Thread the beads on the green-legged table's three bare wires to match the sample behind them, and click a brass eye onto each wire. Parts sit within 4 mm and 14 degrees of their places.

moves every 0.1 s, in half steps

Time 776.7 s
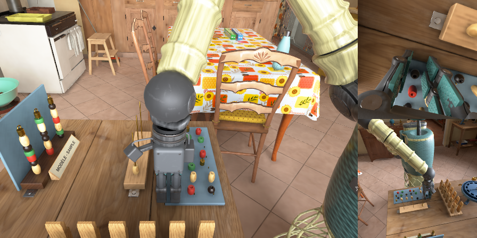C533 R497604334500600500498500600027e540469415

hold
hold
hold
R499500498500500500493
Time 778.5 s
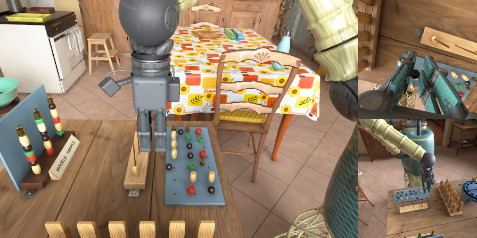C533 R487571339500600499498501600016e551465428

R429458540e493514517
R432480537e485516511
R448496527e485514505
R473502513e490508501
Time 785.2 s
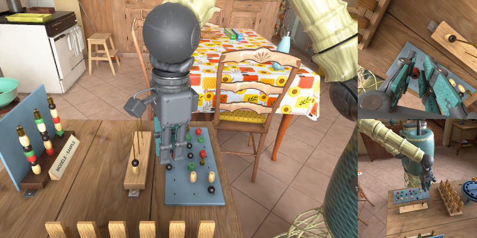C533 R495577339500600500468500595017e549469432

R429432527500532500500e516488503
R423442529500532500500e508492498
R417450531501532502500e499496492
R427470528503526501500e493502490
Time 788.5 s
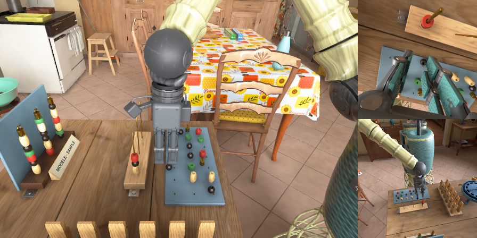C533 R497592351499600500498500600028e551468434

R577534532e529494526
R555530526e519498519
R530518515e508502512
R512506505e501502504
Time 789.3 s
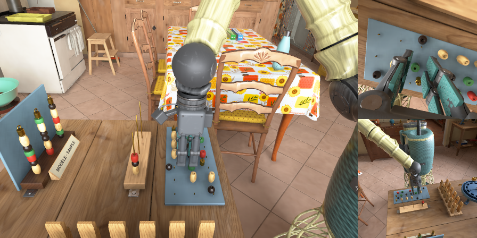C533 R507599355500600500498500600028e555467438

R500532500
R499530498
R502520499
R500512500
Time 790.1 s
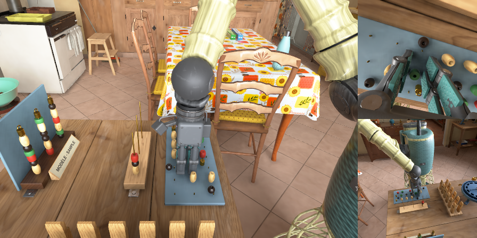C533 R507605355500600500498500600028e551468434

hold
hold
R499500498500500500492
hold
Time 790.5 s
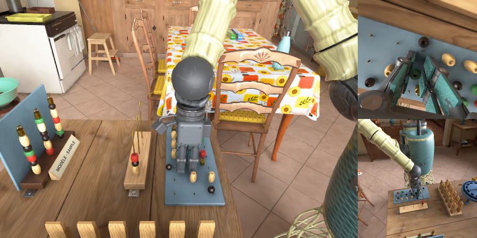C533 R507605355500600500498500600019e551468434

R500500500
R500500500500500500504
Re497506505
hold
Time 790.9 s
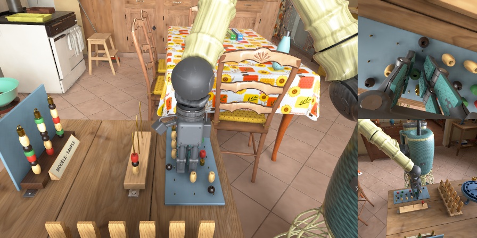C533 R507605355500600500498500600019e551468435

hold
hold
R500474500
R497448499
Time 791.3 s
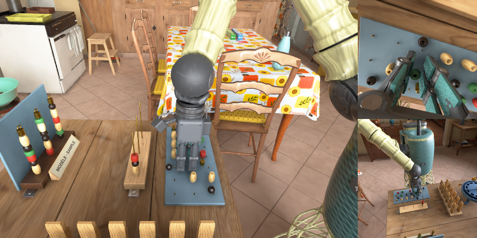C533 R507601355500600499498501600019e552468436

R484422495e533490523
R466412492e527494519
R450410489e518494509
R443412485502500499500e508496498
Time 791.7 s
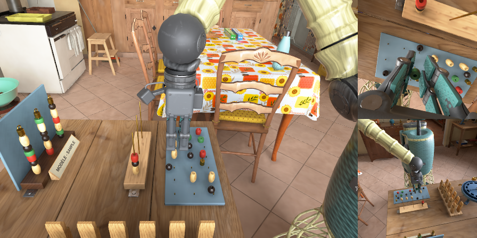C533 R499583354500600499498501600019e559466440

R434418484e496498489
R425428482e486498482
R416438481e472500471
R413454478e464504465
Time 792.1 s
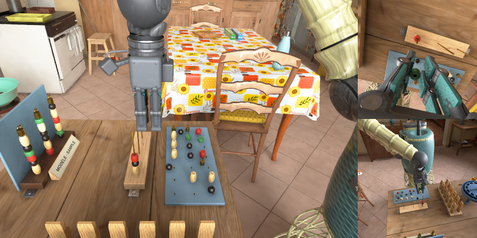C533 R483568350500600500498500600019e556466436

R422474479e462510466
R436492485
R464502493
hold
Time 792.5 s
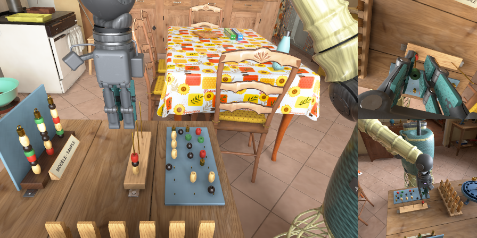C533 R472566348500600500498500600019e549468430

R502500499
hold
R500502500
R502514499
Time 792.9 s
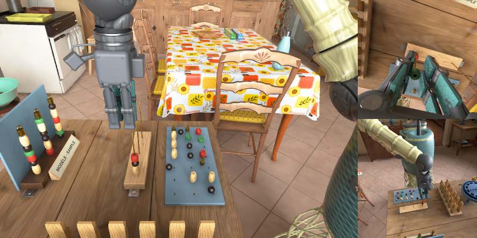C533 R472566348500600500498500600019e549468430

R504524499
R502526499
R500524500
R502528499
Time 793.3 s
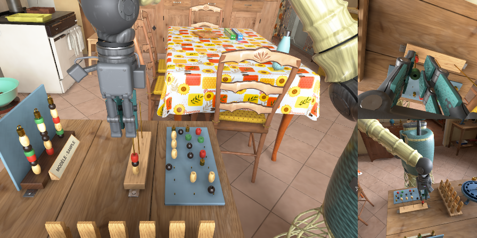C533 R473572348500600500498500600019e548468429

R502538499e485512500
R502550499e479518500
R500558500
R499550498
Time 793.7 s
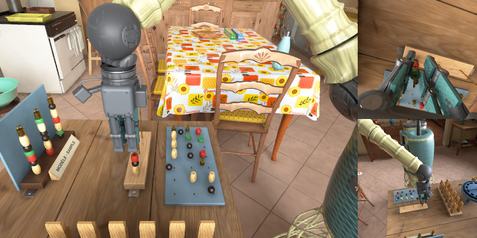C533 R473583348500600500498500600019e544471429

R499536498500500500510
R502518499
hold
R500498500
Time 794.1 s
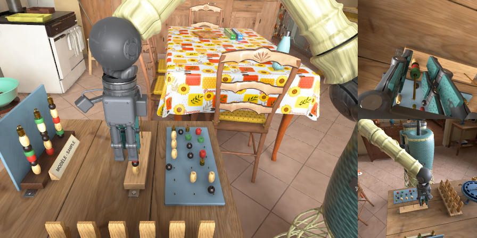C533 R473586347500600500498500600029e542472427

hold
hold
hold
R523498501
R551496502e524486517
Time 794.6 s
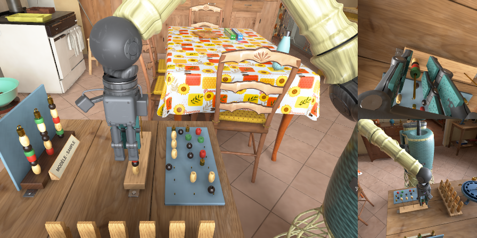C533 R474586348500600500498500600029e543472428

R577496505e538482526
R590500513e547478529
R591514527e548482537
R586526544e544492547
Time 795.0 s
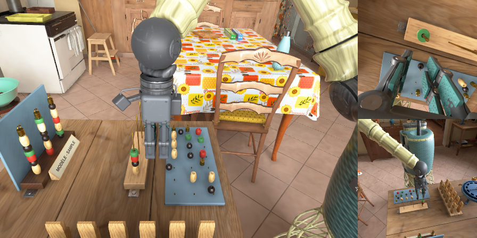C533 R492587351499600500498500600029e552468434

R575538558
R566540563
R551534553
R536526541e521510538
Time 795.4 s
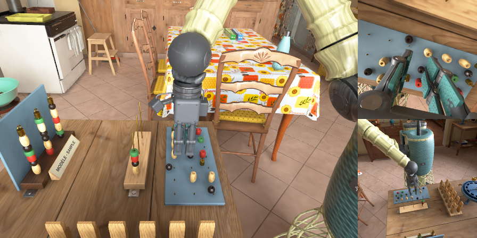C533 R506595363500600500498500600029e560468444

R518516524e507510523
Re502502506
hold
hold
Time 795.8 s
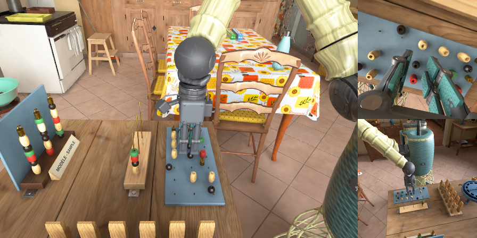C533 R509597366500600500498500600029e562469447

R499512498
R497524499
R499530498
R499528498
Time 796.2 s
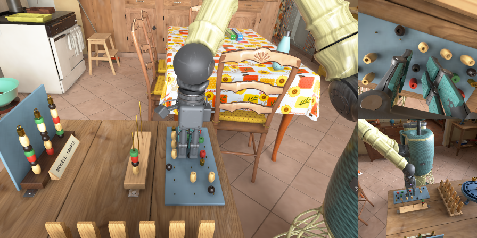C533 R508601366500600500498500600029e559469445

R502520499
R500512500
hold
hold
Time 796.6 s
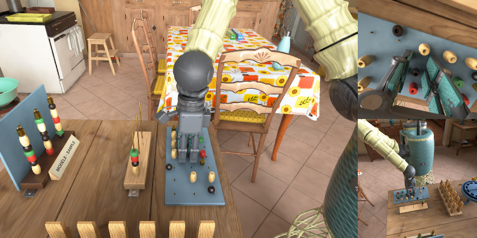C533 R508604366500600500498500600029e557470444

R502500499500500500483
hold
hold
hold
hold
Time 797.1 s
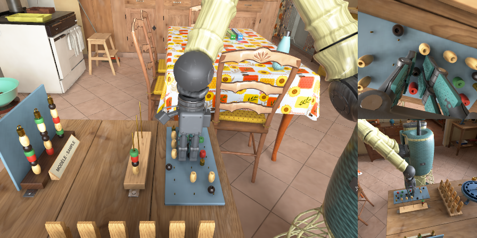C533 R508604366500600500498500600016e557470444

R499500498500500500493
R499500498500500500504
R500500500
hold
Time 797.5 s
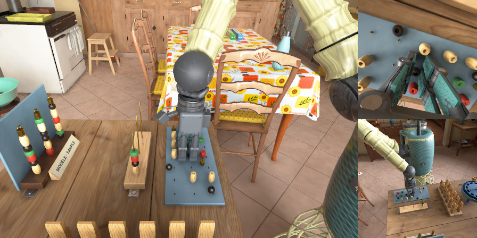C533 R508604366500600500498500600016e557470444

hold
hold
R500472500e516500516
R497442499e533494525
R490414495e543488522
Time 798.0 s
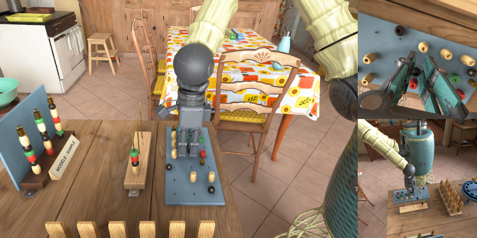C533 R508599366500600500498500600016e560469446

R479400486e540484512
R461400477e523484499
R446408469e501486483
R429422462e481488466
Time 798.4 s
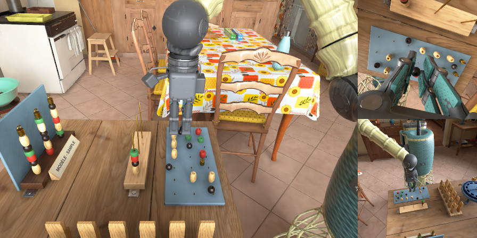C533 R501578362500600500498500600016e565466447

R419438457e464492455
R410452449e451498444
R410466449e446502442
R421480456e449506447
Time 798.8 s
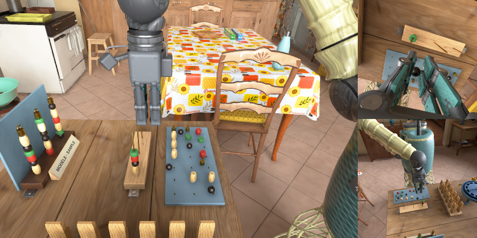C533 R483567352501600500498500600016e556465436

R436492466
R464498480
hold
hold
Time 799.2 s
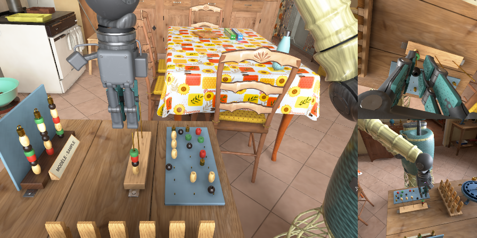C533 R474566347500600500498500600016e550466429

hold
R500514500
R500526500
R500528500
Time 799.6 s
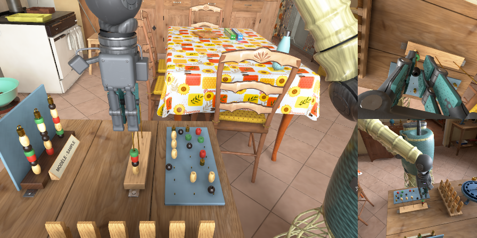C533 R474568348500600500498500600016e550467429

R500526500
R501538497e484512501
R501554497e479518499
R500556500e480516496
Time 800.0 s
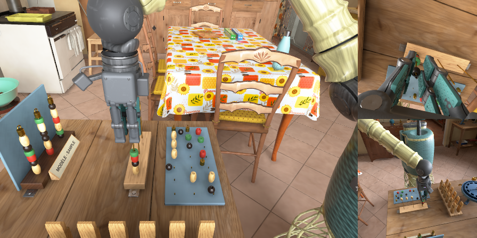C533 R474577347500600500498500600016e546469429

R500546500500500500512
R502526499
hold
hold
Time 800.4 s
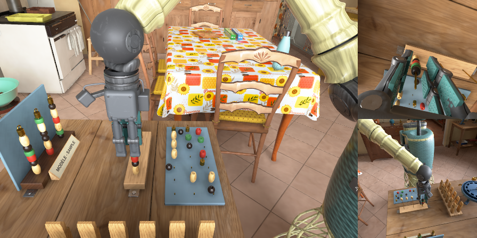C533 R474583348500600500498500600028e544471427

hold
hold
hold
R525496500
R555496501
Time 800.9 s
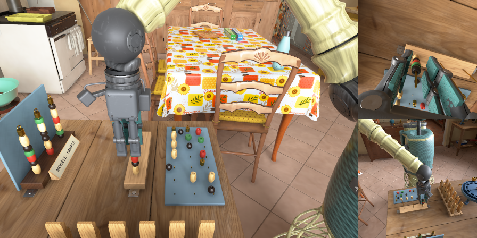C533 R476583348500600500498500600028e545470428

R583510496e533480517
R594532493e526484510
R596550490e518484498
R593554489e513484487
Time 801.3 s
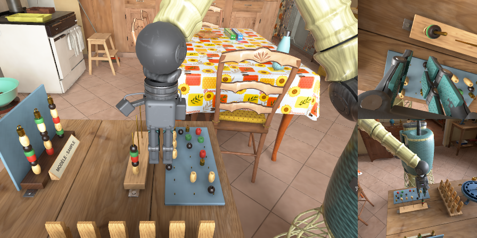C533 R494589346500600500498500600028e551466429

R580548489e507486483
R561538493
R532520496
R510506499
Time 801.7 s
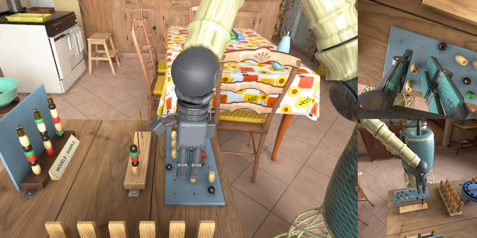C533 R508597345500600500498500600028e552463426

hold
hold
R499510498
R499520498
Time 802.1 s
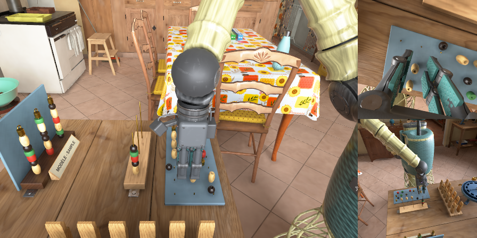C533 R508598345500600500498500600028e552463425

R498524501
R500524500
R502518499
R500510500
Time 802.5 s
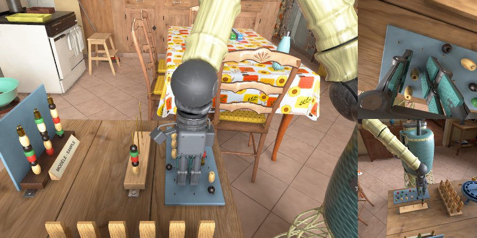C533 R508603345500600500498500600028e549464423

hold
R500500500
R501500497500500500483
hold
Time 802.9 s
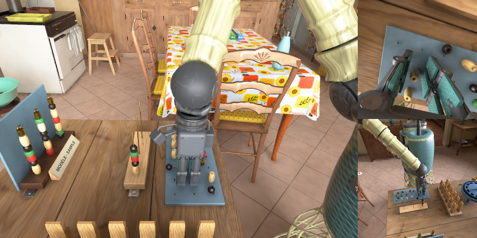C533 R507603345500600500498500600026e549464422

hold
hold
hold
R500500500500500500494
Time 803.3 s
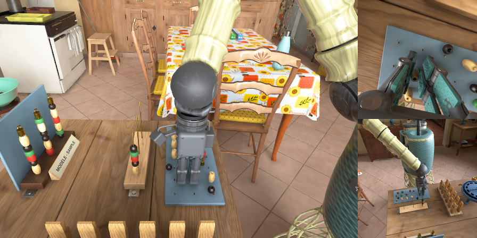C533 R507603345500600500498500600016e549464422

hold
hold
R500476500e511500520
R496450499
R482426502
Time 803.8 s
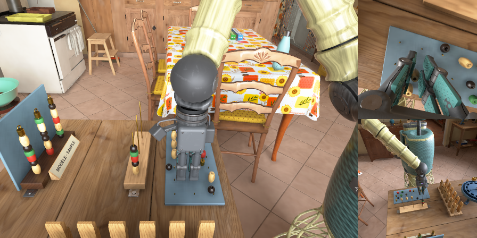C533 R507598345500600500498500600016e551464426

R463416502e527496533
R446414503e518500530
R437418506500500500500e511502520
R432422503e503502510
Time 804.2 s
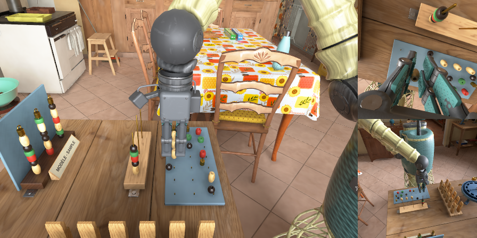C533 R497580346500600500498500600016e556463432

R427428502e497504503
R420436505e486508496
R416446506e478510490
R424466506e474512485
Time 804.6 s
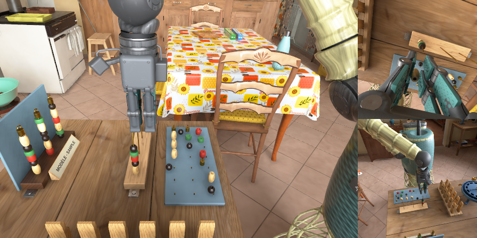C533 R480566347501600500498500600016e553465431

R442488502e477512486
R468500500
R489500499
R500498500
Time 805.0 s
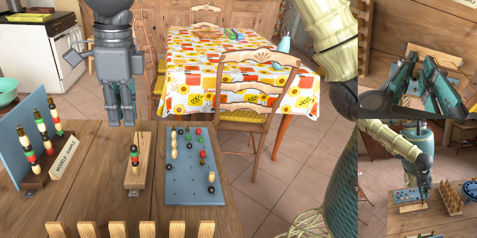C533 R472564347500600500498500600016e550467429

hold
R500504500
R502514499
R502524499
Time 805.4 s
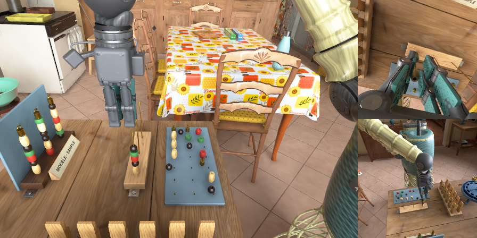C533 R472565348500600500498500600016e550467429

R502526499
R500524500
R500530500
R499536498e483512499
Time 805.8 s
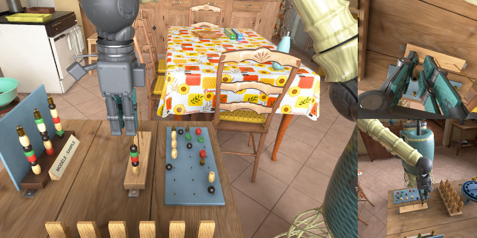C533 R473571348500600500498500600016e548468428

R499538498
R502532499500500500512
R502518499
hold
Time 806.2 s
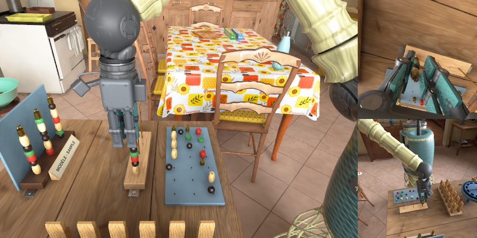C533 R473578347500600500498500600028e545470428

hold
hold
hold
R525498500
R553496502
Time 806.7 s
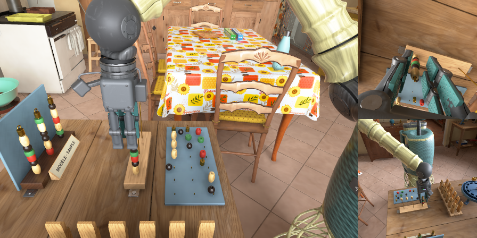C533 R474578347500600500498500600028e546469428

R582496505500508500500e545476521
R594500512500520500500e555470522
R594516524500538500500e562464516
R589528536500552500500e563462507
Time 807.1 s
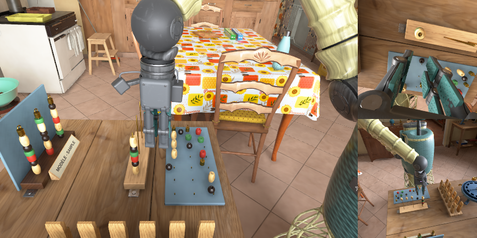C533 R493579350499600500513500599028e558462432

R582540547499558498500e561466501
R574546554499560498500e556468497
R567552558500560500500e548472493
R563552558502558499500
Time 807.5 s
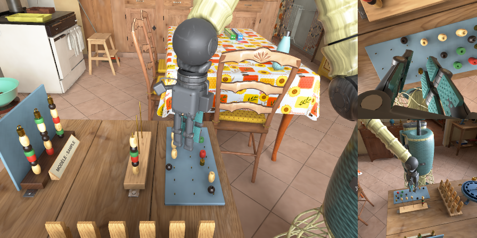C533 R509589361499600499554501584028e570455432

R549546549501548497500
R533536538500536500500
R517520522500520500500
hold
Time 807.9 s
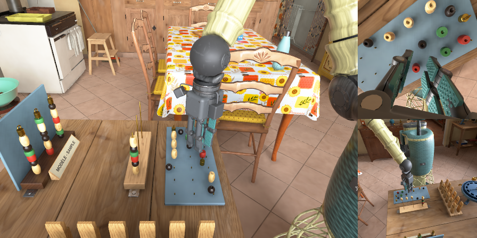C533 R517597370500600499575501566028e575451428

hold
hold
R500510500
R498520501e481506493
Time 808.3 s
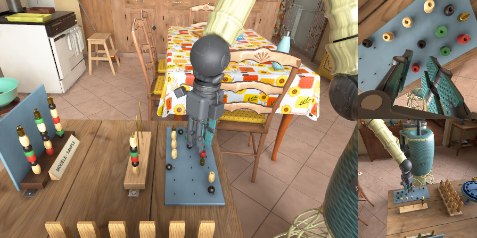C533 R517598370500600500575501566028e574451428

R498526501e478508490
R500524500e479506488
R502518499e484502488
R502510499e491502492
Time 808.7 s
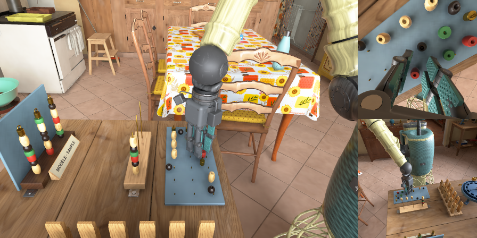C533 R517603370500600500575500566028e570453425

Re497502497
hold
R499498498500500500485
hold
